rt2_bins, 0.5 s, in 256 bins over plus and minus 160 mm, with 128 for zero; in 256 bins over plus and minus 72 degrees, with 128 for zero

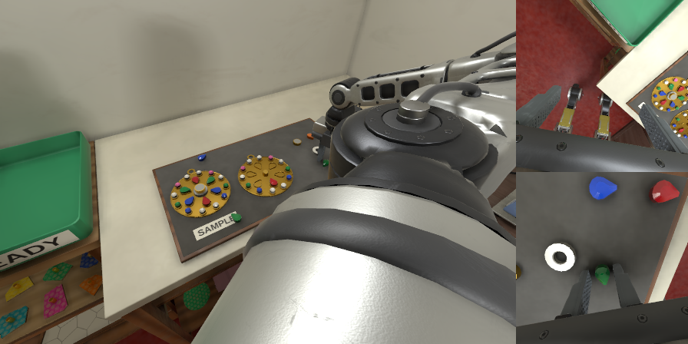R 147 -600 807, 0 0 -100, -99 17 0, 32. L 462 -12 1089, 0 0 -100, 0 -100 0, 110. Base. Head -60 45. Camera 81 -70 1249, 35 -61 -71, -87 -50 0

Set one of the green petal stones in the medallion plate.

0 129 129 138 128 128 129 254 128 128 128 128 128 128 0 128 128 128 128 128
